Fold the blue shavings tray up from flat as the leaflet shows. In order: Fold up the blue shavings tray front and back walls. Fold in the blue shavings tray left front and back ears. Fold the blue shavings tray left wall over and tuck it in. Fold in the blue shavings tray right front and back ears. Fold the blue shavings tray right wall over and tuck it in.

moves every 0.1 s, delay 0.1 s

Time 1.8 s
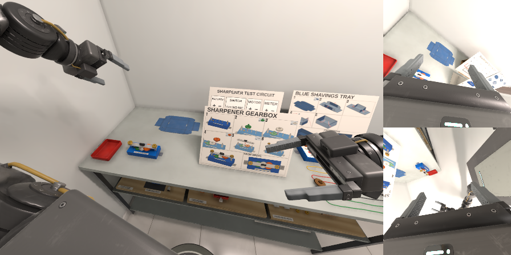C541 R549564285413548509484490402110e648569246 L431541367528564572590457503110e365513282

hold
B500500494
B500500479
L501500500 B500500461
R502500499 L503500500 B500500447
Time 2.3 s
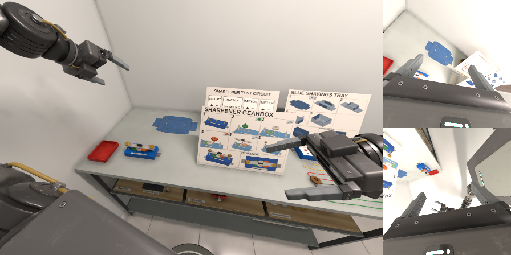C541 R549564285413548509484490402110e648569246 L431541367528564572590457503110e365513282

R503500499 L504499500 B500500444
R502500499 B500500448
B500500462
B500500480
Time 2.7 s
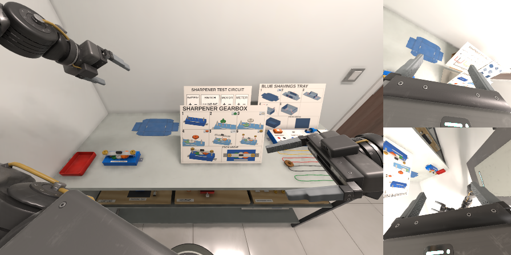C541 R549564285413548509484490402110e647569246 L432541367527564572590457504110e364512282

L497500500
R497500501 L497501500
hold
hold
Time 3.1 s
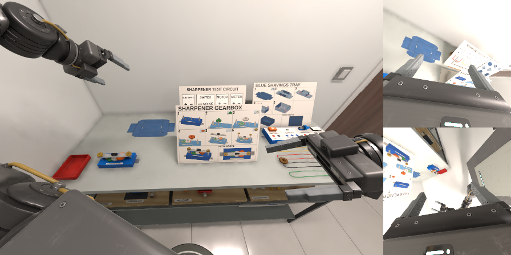C541 R549564285413548509484490402110e648569246 L431541367528564572590457503110e365513282

hold
hold
hold
R497501503494503499500 L496504500499497495500
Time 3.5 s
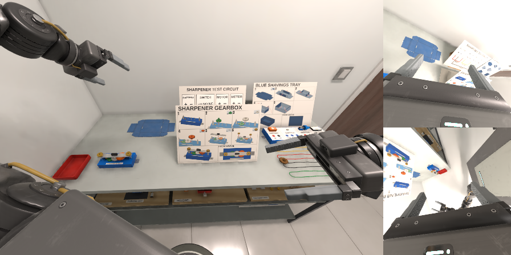C541 R549564285413548509484490402110e648569246 L431541367527564572590457503110e365513282

R495503506488507497500 L492508501497495489500
R492506511481512495500 L490514502494492482500
R490508514477516494500 L492519503492491478500e486544508
R490509515474518494500e490479520 L498523504490491476500e489544510
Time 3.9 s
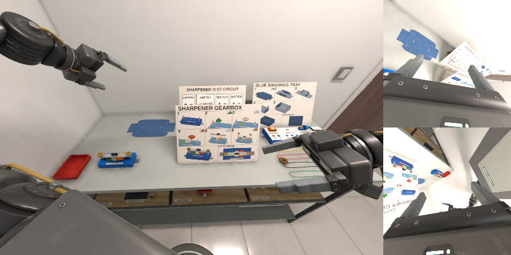C541 R546566289417555510469469410110e645565253 L428546367534562571578440515110e360526284

R493509515475520493500e492474516 L508524505490493476500e492541510
R497510514477521492500e494469512 L519523505488495476500e496532511
R498511514477522492500e493470511 L529523504487496476500e499530515
R500510515479523492500e493468509 L538521504486498477500e508538532
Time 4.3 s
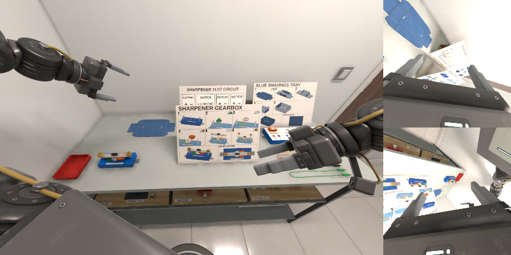C541 R544570295426566511443447437110e641555258 L434556369549559564553421532110e358540289

R501511516480524492500e492470509 L547519504485500479500e517549546
R503511517482525492500e492469507 L553514503485503481500e528548555
R505511516482526492500e490469507 L559510500486504484500e533537551
R509510515484527492500e490468505 L561506495487505488500e532521546
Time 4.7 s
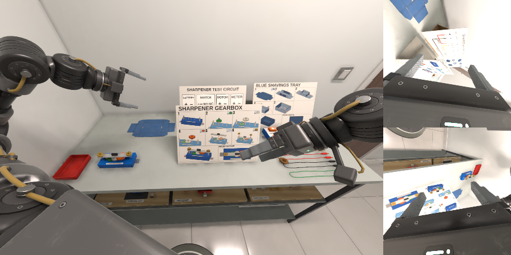C541 R545575301438577515422443475110e638542261 L455562370566555551532418547110e367558308

R511509515486528493500e490470504 L560502491487505491500e531507541
R513508515488529493500e490469502 L559499488488506493500e532500539
R515506516489530493500e488469502 L557499487489506495500e534494535
R517505517490531493500e487468501 L556498485489506497500e534487532
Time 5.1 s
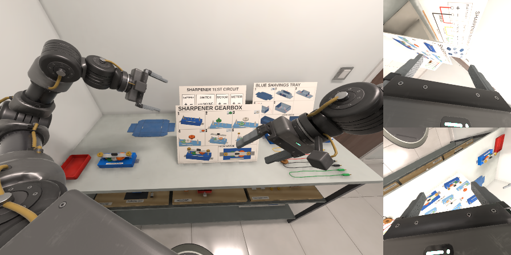C541 R549578307454586521415450517110e634530263 L478562367575555537528424558110e380559324

R519505517492531493500e488468499 L555497482490505499500e537482531
R521503516494531494500e487466497 L554497479491505501500e539477528
R524501515496531494500e487469497 L553497476492505504500e541472526
R527498515497532494500e486469495 L551498474492504506500e545466524
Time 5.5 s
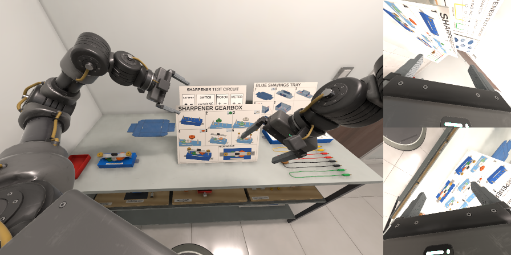C541 R557580314472591529428460556110e629518262 L500562359576560524533432566110e395550335

R528497515499532495500e486472496 L550500472493503508500e547461519
R530494516501532495500e485470493 L548502470495501511500e552452515
R531492515502532496500e484469492 L546504469497499513500e557442509
R533489514504532496500e483470491 L542508468499495517500e566434501
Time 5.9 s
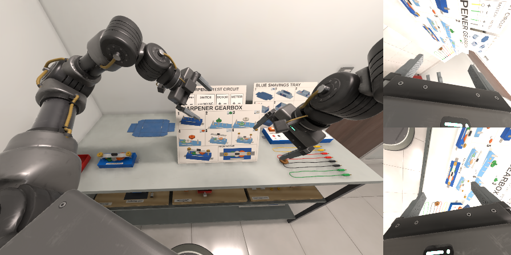C541 R569578320492593536456464582110e623506259 L519562348567572518543443570110e415532342

R534487512506532497500e483471490 L537511470502491520500e574428490
R536484511507532497500e484474490 L527512478506487521500e575429479
R537481510509532497500e483474489 L517511487510485520500e572434469
R537479509510531498500e484476489 L506508496513483518500e564442462
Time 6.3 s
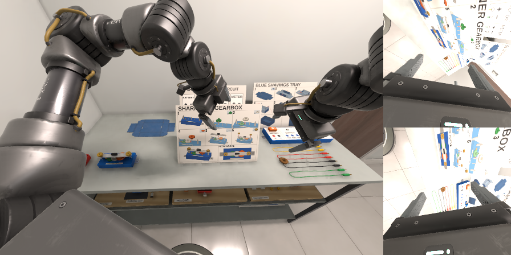C541 R583572325513589543493457590110e617496255 L530567339542585531546450574110e443505336

R536477508511529498500e483476488 L499505503514482515500e558450458
R531478506511525498500e484479489 L495500507513484510500e545461461
R525481504509520498500e487484492 L495498507512488507500e534472466
R514489502506512499500e493492496 L496498505507493504500e520484479
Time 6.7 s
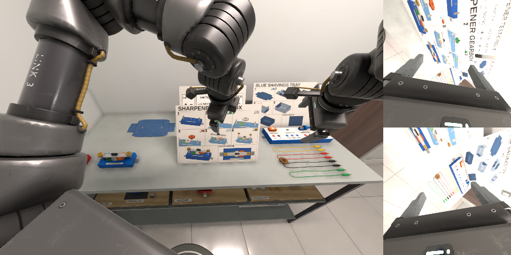C541 R595564328531582548523445580110e611488251 L529568341519583553538444574110e462489321

L498499502503497502500
L499500501
hold
R500500500
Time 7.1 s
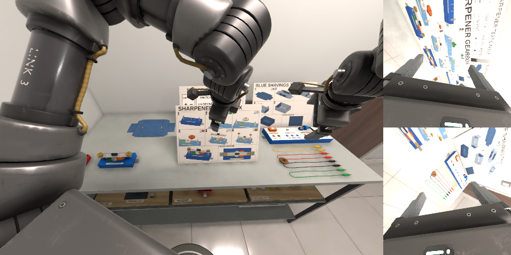C541 R597563328533581548526443578110e611487251 L529568341516581556537443573110e465487318

B500500502
B500500507
B500500515
B500500523
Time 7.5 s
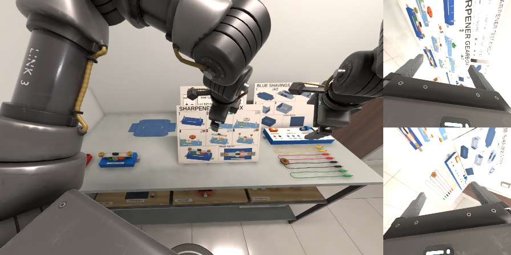C541 R597563328533581548526443578110e611487251 L529568341516581556537443573110e464487319

R498500502 B500500531
B500500539
R498500501 L498500500 B500500546
B500500552
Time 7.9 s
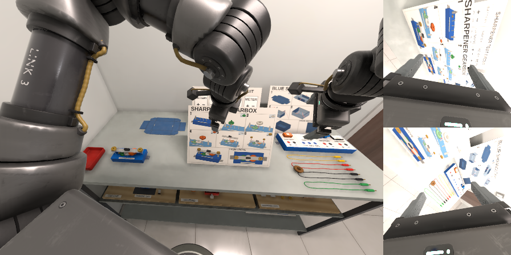C541 R597563328533581548526443578110e611488251 L529568341516582556537443573110e464487318

B500500558
B500500564
R499499500 B500500570
R499499500500499500500 B500500574
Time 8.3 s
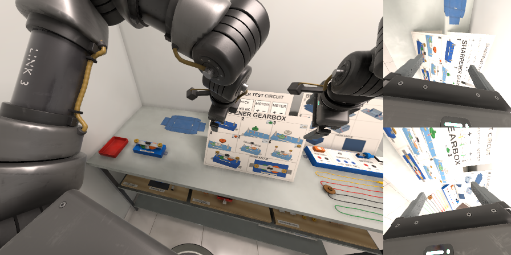C541 R597563328533581548526443578110e610488251 L529568341516581556537443573110e464487318

B500500577
R499500500 L499499500 B500500580
B500500582
B500500584
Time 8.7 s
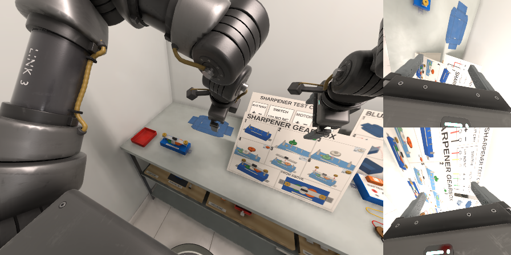C541 R596563328533581549525443578110e611488251 L528568342516582556537443573110e464487318

B500500587
B500500586
B500500585
B500500582
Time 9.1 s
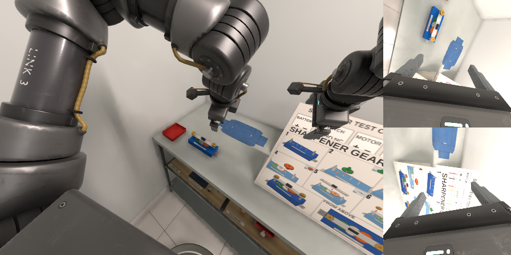C541 R596563328533581548525443578110e611488251 L529568342517582555537443573110e464487318

L500500499 B500500581
B500500577
B500500574
B500500571
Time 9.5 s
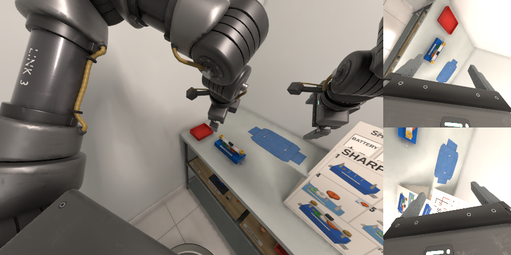C541 R596563328533581549525443578110e611488251 L528568342517582556537443573110e464487318

B500500566
B500500559
L501500499 B500500554
R501500498 B500500547
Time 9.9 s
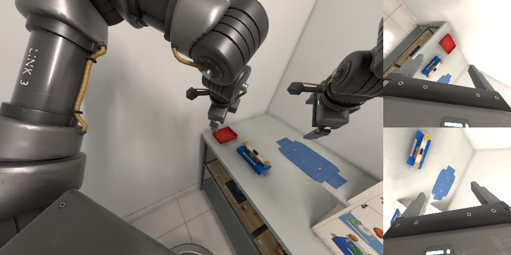C541 R596563328533581549525443578110e611488251 L528568342517582556537443573110e464487318

B500500539
L501499499 B500500532
R501499499 B500500524
B500500516
